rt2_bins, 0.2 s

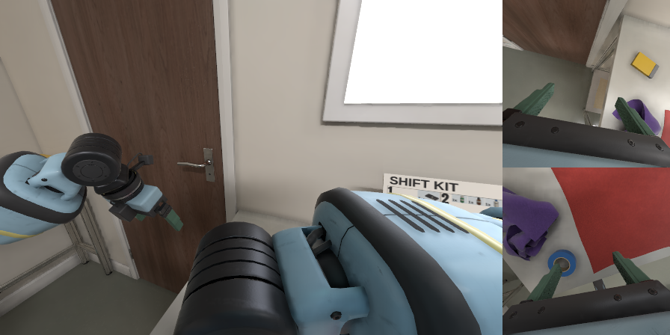R 316 63 93, 4 -2 -100, -16 -99 1, 92. L 493 370 150, 42 1 -91, 1 -100 0, 110. Base. Head 19 20. Camera 234 30 423, 89 31 -34, 33 -95 0

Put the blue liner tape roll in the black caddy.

0 123 166 118 128 133 128 43 128 128 128 128 128 128 0 128 128 128 128 128
